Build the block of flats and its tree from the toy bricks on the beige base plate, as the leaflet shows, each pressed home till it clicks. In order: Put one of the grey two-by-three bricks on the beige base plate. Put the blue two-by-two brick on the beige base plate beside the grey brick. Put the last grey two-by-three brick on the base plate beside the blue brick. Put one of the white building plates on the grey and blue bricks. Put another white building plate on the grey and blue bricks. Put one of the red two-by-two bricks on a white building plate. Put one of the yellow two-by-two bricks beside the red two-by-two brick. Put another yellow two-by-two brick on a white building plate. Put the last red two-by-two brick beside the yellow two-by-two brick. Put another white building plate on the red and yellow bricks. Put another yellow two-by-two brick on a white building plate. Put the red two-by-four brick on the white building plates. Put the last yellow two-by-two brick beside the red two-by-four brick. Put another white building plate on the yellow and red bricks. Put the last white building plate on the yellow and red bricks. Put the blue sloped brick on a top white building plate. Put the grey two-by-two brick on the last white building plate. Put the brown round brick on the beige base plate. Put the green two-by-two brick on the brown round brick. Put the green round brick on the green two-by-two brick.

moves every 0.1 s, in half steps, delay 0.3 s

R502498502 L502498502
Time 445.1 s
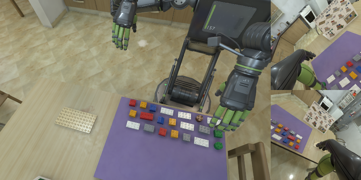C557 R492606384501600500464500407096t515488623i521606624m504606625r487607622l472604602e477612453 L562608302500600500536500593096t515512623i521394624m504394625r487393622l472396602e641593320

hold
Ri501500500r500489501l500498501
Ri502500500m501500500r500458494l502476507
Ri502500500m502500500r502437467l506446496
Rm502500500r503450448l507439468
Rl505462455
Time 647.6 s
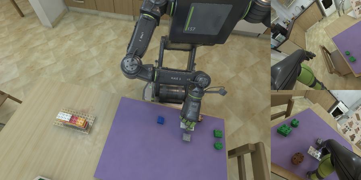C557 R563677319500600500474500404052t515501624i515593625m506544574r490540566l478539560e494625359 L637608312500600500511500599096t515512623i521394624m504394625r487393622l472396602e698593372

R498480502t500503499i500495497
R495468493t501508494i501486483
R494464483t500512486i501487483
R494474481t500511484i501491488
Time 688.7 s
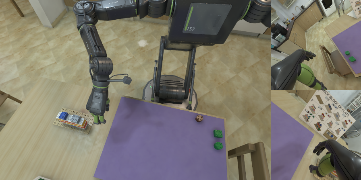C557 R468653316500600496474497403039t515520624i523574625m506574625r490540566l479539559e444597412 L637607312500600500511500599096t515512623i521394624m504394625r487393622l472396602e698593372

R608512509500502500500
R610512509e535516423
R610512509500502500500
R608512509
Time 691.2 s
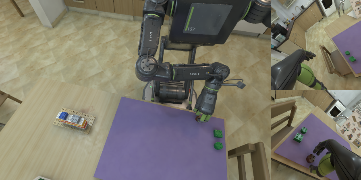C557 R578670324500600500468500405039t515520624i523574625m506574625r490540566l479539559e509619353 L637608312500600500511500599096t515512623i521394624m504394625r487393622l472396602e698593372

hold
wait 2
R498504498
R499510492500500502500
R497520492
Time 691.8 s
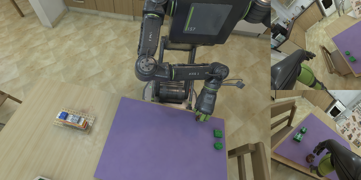C557 R578670324500600500468500405039t515520624i523574625m506574625r490540566l479539559e509620353 L637608312500600500511500599096t515512623i521394624m504394625r487393622l472396602e698593372

R498526496t500505500i500495500m500495500
R498522498t500503500i500499500m500499500
R498514500t501517497i500492499m500493498r500500498l500501499
R500506502t500503500i500496500m500496500r500499500l500501501
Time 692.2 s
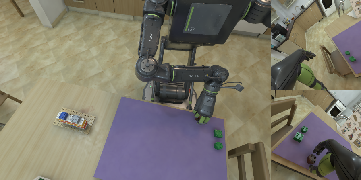C557 R578673322499600500468500405039t515520624i523574625m506574625r490540566l479539559e509621353 L637608312500600500511500599096t515512623i521394624m504394625r487393622l472396602e698593372

R500502502t500498501i500499501r500500501l500500501
Rt501508498i500496499m500498499r500501500
Rt503526491i499488496m500490496r500500497l500500498
Rt503530488i498485495m500488495r500500497l501500497
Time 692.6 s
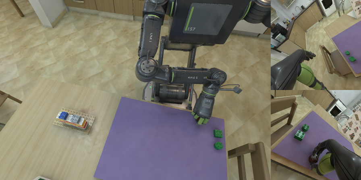C557 R577676322499600500468500405028t515526624i524569626m506569625r490540566l479539559e510622354 L637608312500600500511500599096t515512623i521394624m504394625r487393622l472396602e698593372

R498496502t503527490i498486496r500500497
R494486503t503527489i498484495m499486495r500500497l501501497
R484476502t503528489r500500497
R456476505502500500500t503529489i498483495m500485495r500500497l500500498e458480501
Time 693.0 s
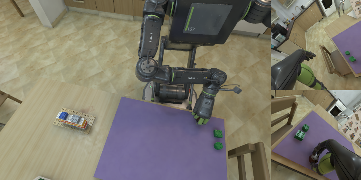C557 R578677322499600500468500405024t515530623i524569625m506568624r490540563l479539557e510623354 L637608312500600500511500599096t515512623i521394624m504394625r487393622l472396602e698593372

R429482510t503529488r500500497l500500498
R407488513t503531487i497483495m500485494l500500498
R397494514500498500500t503530488r500501498l500501498
R395496514i497484495m499486494r500501498l500501498e402484542
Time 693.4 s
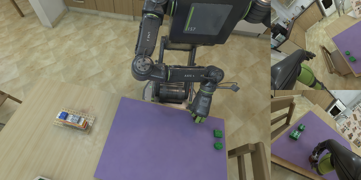C557 R571673323499600501468500405024t515529623i525568625m506567624r490540560l479540555e505620354 L638608312500600500511500599096t515512623i521394624m504394625r487393622l472396602e698593372

R395498514t503529488e405476547
R397498514e408476555
R397498514t504530488r499501499l500501499e411474563
R395496514
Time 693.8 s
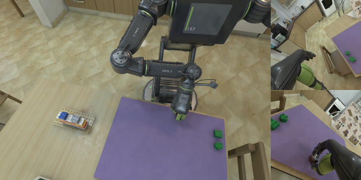C557 R549672325499600500469500405024t515529623i524568625m506567624r490541557l478541552e484617361 L637607312500600500511500599096t515512623i521394624m504394625r487393622l472396602e698593372

R395496514500498500500
R395498514r500502499
R395498514
R397496514
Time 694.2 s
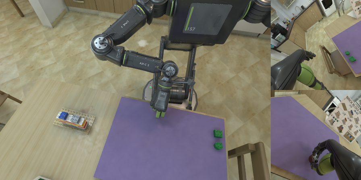C557 R526671328499600500469500405023t515529623i524568625m506567624r490542556l478542551e464612375 L637608312500600500511500599096t515512623i521394624m504394625r487393622l472396602e698593373

R397496514e454464590
R397498512
R397498512
R397498514500498500500
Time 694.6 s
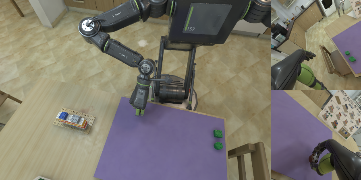C557 R503671331499600500470500405023t515529623i524568625m506567624r490543555l478542551e450606396 L637608312500600500511500599096t515512623i521394624m504394625r487393622l472396602e698593372

R397496514
R397496514
R395498514
R397498512
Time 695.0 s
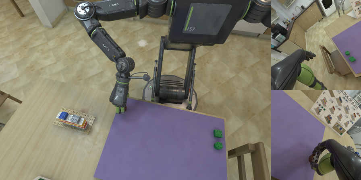C557 R480671334499600499471499404023t515529623i524568625m506567624r490543555l478542551e444600415 L637607312500600500511500599096t515512623i521394624m504394625r487393622l472396602e698593372

R397498512500498500500t503529488
R397498514
R397496514
R397496512
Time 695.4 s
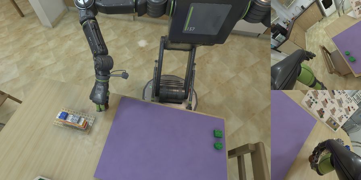C557 R457670337499600499471499404024t515529623i524568625m506567624r490543555l478542551e443596428 L637607312500600500511500599096t515512623i521394624m504394625r487393622l472396602e698593372

R397498512
R399498512500498500500
R398496506
R404496485
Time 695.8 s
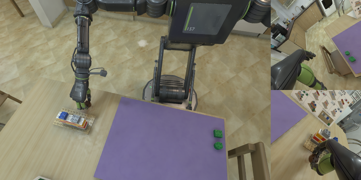C557 R433670339499600499472498404023t515529623i524568625m506567624r490543555l478542551e443594434 L637607312500600500511500599096t515512623i521394624m504394625r487393622l472396602e698593372

R416500468500498500500
R438502465
R461504472e500510450
R480506486
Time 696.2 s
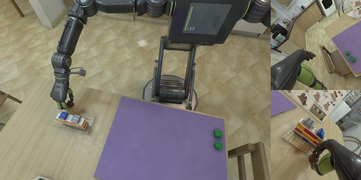C557 R409670337500600498472498404023t515529623i524568625m506567624r490543555l478542551e443596426 L637607312500600499511501599096t515512623i521394624m504394625r487393622l472396602e698593372

R493502495
R500504502
hold
hold
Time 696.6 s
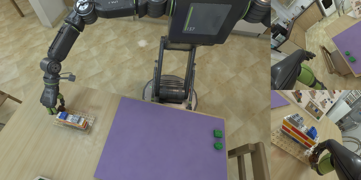C557 R403671333500600498473498404023t515529623i524568625m506567624r490543555l478542551e443598419 L637607312500600500511500599096t515512623i521394624m504394625r487393622l472396602e698593372

hold
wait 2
R504494502
hold
hold
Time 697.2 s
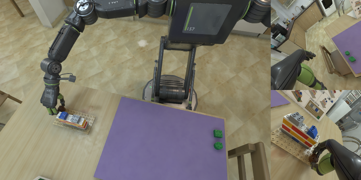C557 R403672333500600498473498404023t515529623i524568625m506567624r490543555l478542551e443598419 L637607312500600500511500599096t515512623i521394624m504394625r487393622l472396602e698593372

hold
R500506504498498502500
R499514508496496502500
R499512508
R500506504
